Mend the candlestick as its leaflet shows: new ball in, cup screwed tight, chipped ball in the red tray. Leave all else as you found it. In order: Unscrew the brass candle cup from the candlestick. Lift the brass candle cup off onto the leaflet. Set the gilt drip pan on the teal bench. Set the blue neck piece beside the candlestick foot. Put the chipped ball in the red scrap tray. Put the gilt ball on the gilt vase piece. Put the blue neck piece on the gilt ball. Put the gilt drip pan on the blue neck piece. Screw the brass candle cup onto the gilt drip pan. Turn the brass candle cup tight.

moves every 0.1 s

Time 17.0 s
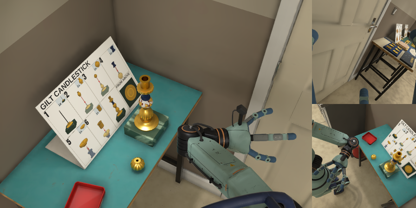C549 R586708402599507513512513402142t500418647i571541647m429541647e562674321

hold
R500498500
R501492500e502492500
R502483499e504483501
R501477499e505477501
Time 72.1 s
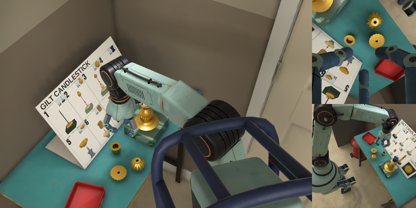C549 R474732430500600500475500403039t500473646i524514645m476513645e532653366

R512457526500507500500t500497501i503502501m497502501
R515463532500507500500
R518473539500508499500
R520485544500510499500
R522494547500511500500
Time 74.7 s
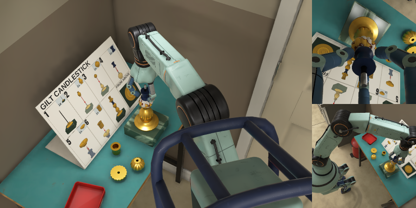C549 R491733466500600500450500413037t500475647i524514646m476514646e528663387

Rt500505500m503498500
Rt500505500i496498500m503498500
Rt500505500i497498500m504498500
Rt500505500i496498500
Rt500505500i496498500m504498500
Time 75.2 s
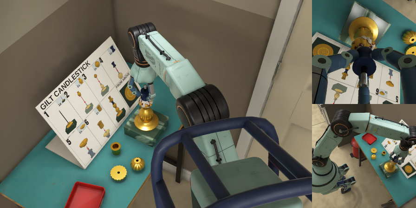C549 R491733466500600500450500413025t500482647i519511646m481511646e528663387

Rt500499500i496498500m504498500
Ri496498500
Rt500499499i496498500m504498500
Rt500504499i498498499m502499499
Rt500509497i493495496m508496496
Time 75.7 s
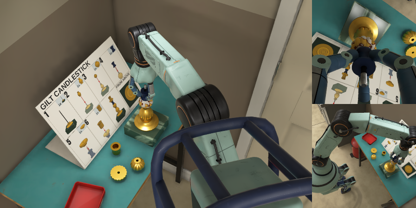C549 R491733465500600500450500413020t500481647i515509647m484509647e528663387

Rt500513494i487492492m513493492
Rt500513494i486492492m514491492
hold
Rt500511495
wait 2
R500488500
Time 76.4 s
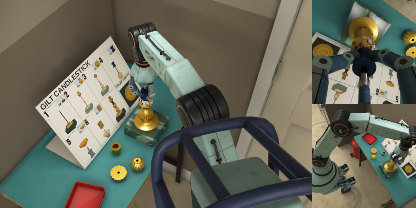C549 R491733466500600500450500413017t500484646i514508646m485509646e528663387

R500476500
R500468500
R501464501500501500500
R505465503500502500500
R511471508500503500500
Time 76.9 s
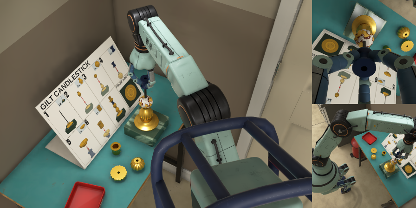C549 R492717466500600500449500414017t500484646i514509646m485509646e529663388

R524483518500506500500i486493493
R535496526499509500500
R539508529499510500500
R538519528500510500500
R528532520501507500500
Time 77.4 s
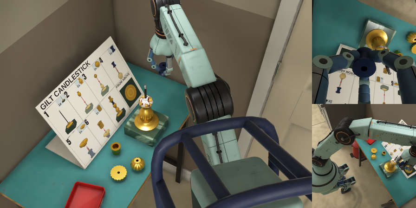C549 R509716479500600499436499423017t500484646i514509646m485509646e534667397

R518543513501503500500
R510550507500502499500
R507553505
R505552504501501500500
R505551503
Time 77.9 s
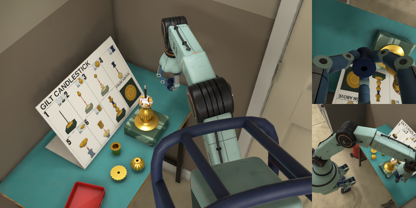C549 R515743484500600500433500426017t500484646i514509646m485509646e535669400

R505552503501501500500
R504551503500502500500
R503549503
R502545502
R501539500
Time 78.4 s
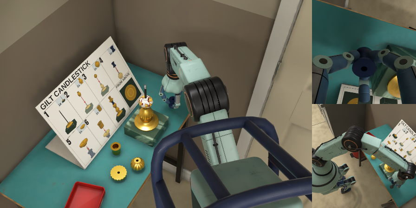C549 R518770486500600499431499427017t500484646i514509646m485509646e533675407

R500532500
R500523500
R500514500
R500507500
hold
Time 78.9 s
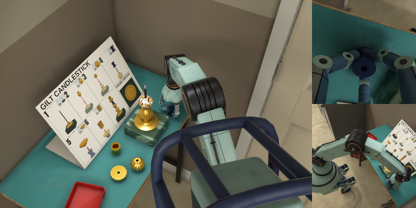C549 R518782486500600500431500427017t500484646i514509646m485509646e532679410

hold
Rt500509496i490495495m510494495
Rt500503499i496498499m503498499
Rt500499500i501500500m499500500
Rt500497500i503501500m497501500
Rt500495500i504502500m496502500
Rt500486500i512506500m489506500
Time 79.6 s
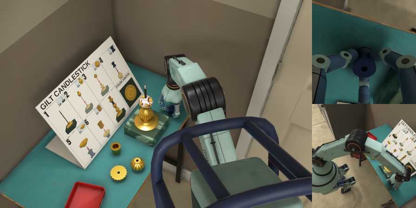C549 R518782486500600500431500427024t500480646i517510646m482510646e532678410

Rt500489500i510505500m491505500
Rm494503500
hold
hold
R500498500
R500487500
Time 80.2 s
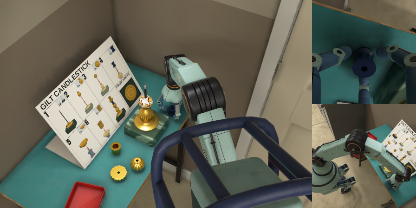C549 R518781486500600500431500427045t500470646i526515646m474515646e532678410

R500474499t500493500i506503500m494504500
R499461496501500500500t500488500i510506500m490506500
R498454492503499501500t500490500
R496450487506498502500
R494450482508497503500
